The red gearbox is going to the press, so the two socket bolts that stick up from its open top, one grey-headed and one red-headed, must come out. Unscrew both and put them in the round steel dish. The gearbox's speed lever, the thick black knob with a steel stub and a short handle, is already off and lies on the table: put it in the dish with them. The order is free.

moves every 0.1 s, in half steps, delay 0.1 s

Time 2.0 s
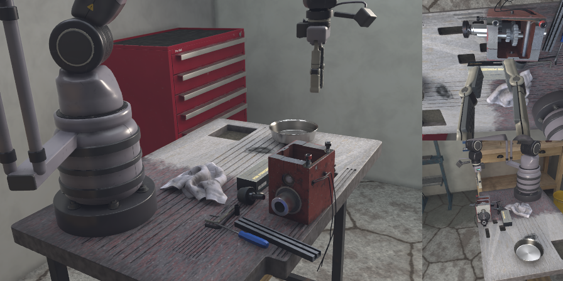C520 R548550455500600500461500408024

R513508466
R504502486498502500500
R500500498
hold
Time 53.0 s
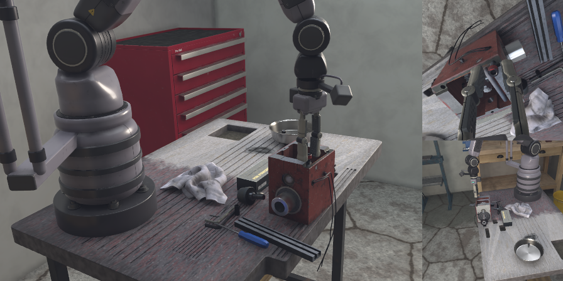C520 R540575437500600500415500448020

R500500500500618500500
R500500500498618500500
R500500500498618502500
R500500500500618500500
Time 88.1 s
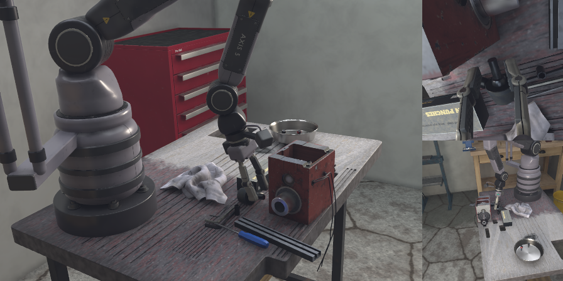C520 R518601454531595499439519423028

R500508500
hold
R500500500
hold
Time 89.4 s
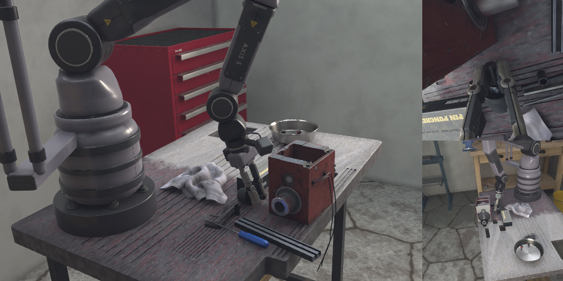C520 R518604454531595499439519423009

R500464504502500504500
R502454510502500508500
R507452524502496508500
R513458540502492508500
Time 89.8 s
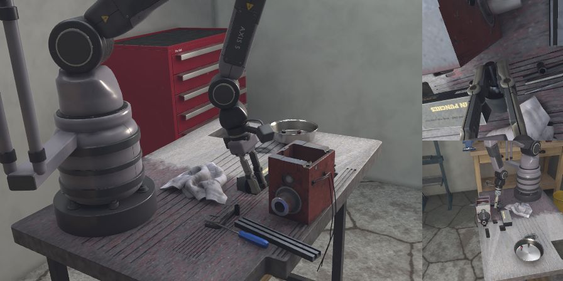C520 R518597455528596499438518423009

R521472556502488506500
R526484573504486504500
R532492583504484500500
R534496587504482498500
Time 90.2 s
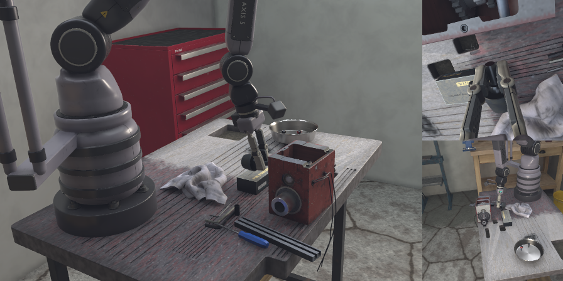C520 R523590467524597503444516419009

R532498589504482498500
R532498589502484498500
R532496589502486500500
R532496589504488500500
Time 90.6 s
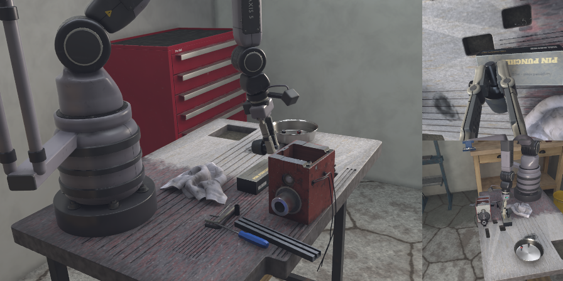C520 R530590486524597508455518412009

R532498589504490498500
R532498589504492498500
R532496589504492500500
R532496591504492500500
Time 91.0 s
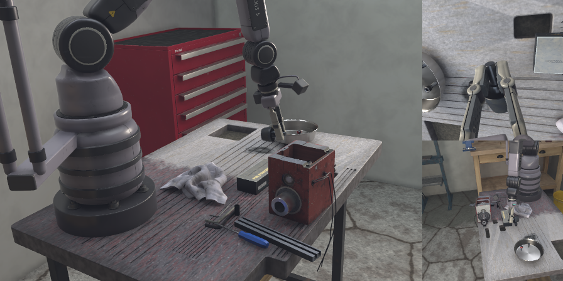C520 R537589506524596512463521410009

R532496591504494500500
R532496591504496500500
R530498587504496500500
R528502583504496500500
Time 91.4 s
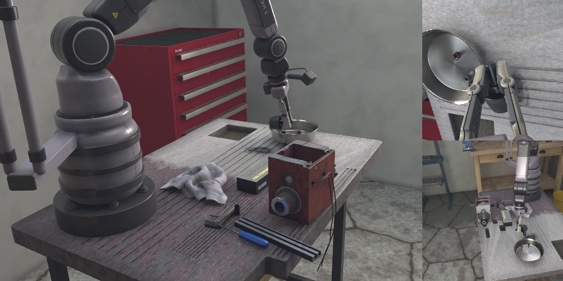C520 R545589526523596516467523409009

R526508573502496500500
R523514559502496500500
R515514540
R509512526500498498500
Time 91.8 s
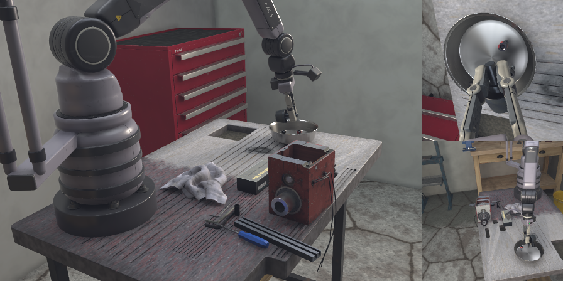C520 R550591542522596518469524408009

R504506514
R502500504500498500500
hold
hold
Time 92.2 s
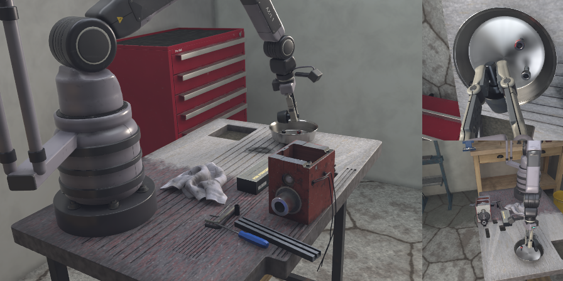C520 R552592546523596518471524407009

hold
R500504500
R500508500
R500510500
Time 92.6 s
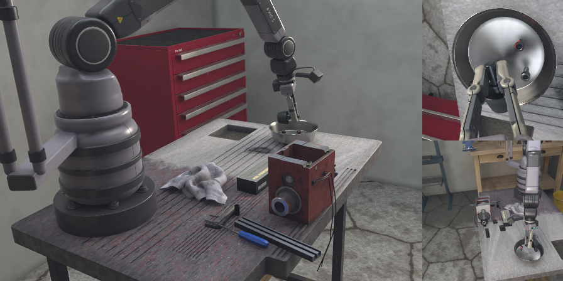C520 R552593546523596518471524407009

R500510500
R500510500
R500510500
R500508500
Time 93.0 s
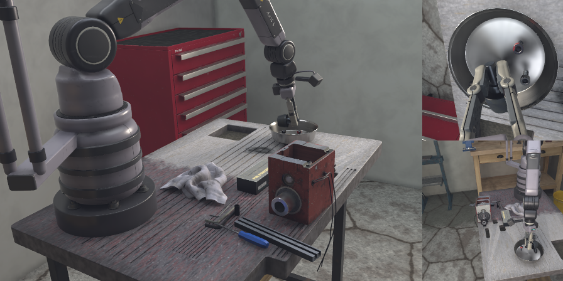C520 R552596546523596518471524407009

R500508500
R500510502
R500510502
R500510500
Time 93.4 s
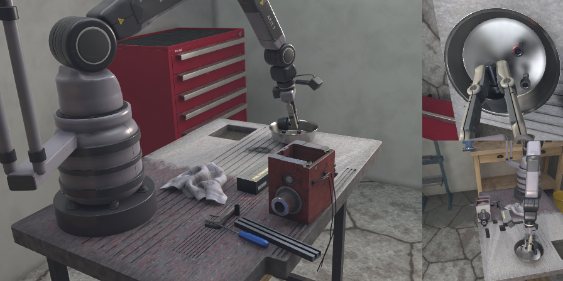C520 R552598546523596518471524407009

R500508500
R500508500
R500510500
R500510500
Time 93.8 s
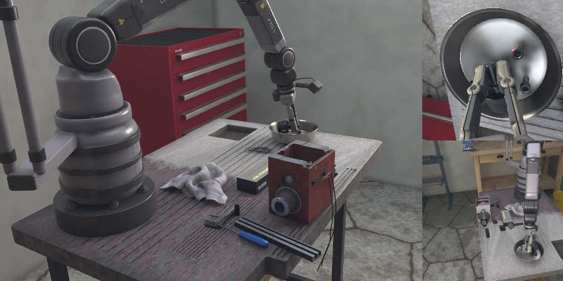C520 R552600546523596518471524407009

R500508500
R500508500
R500508500
R500500500
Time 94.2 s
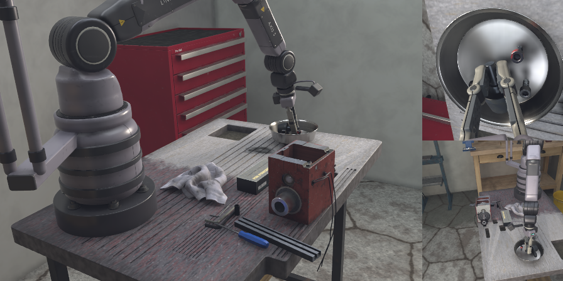C520 R552602546523596518471524407009

hold
R500498500
hold
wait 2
R498500500500500500512
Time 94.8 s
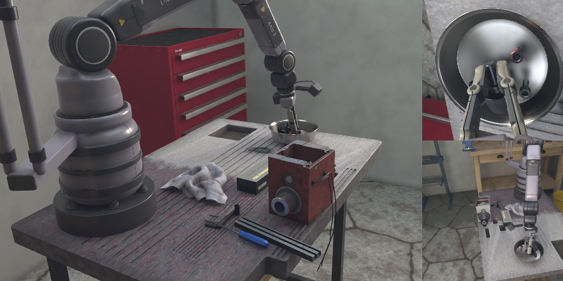C520 R552602546523596518471524407009

R498498500
R500490500
R500480498
R496462496
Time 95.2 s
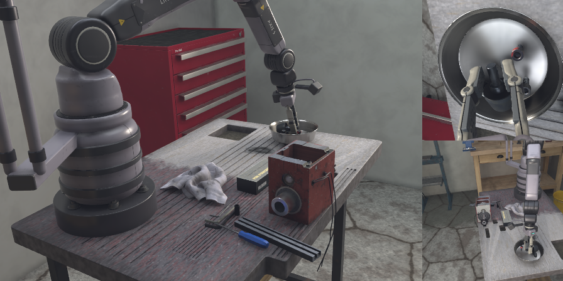C520 R552600546523596518471524407021

R492446494502500500529
R486436490
R480436484
R480444486
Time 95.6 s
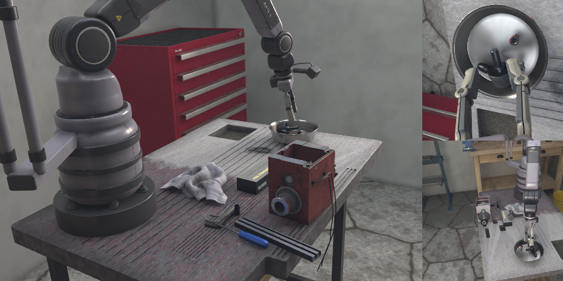C520 R549588544523595519471525408036

R486460488
R492480494
R498494498
hold
